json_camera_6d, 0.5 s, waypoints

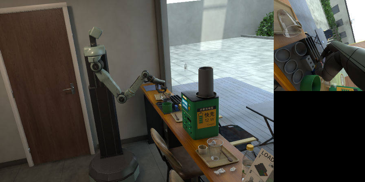R 264 20 2230, 33 94 -11, 90 -28 33, 0, tips 23 44 128, 25 67 131, 8 53 78, -14 51 69. Base. Camera 881, -11 -95 -31
{"arm": {"position": [0.264, 0.020, 2.230], "rotation": [-0.279, 0.205, 0.938, 0.900, -0.284, 0.330], "gripper": 0.000, "thumb": [0.023, 0.044, 0.128], "index": [0.025, 0.067, 0.131], "middle": [0.008, 0.053, 0.078], "ring": [-0.014, 0.051, 0.069]}, "base": [0.000, 0.000, 0.000]}

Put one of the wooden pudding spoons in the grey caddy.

{"arm": {"position": [0.275, 0.062, 2.149], "rotation": [-0.064, 0.172, 0.983, 0.973, -0.208, 0.100], "gripper": 0.000, "thumb": [0.023, 0.047, 0.127], "index": [0.025, 0.064, 0.129], "middle": [0.008, 0.053, 0.078], "ring": [-0.014, 0.051, 0.069]}, "base": [0.000, 0.000, 0.000]}
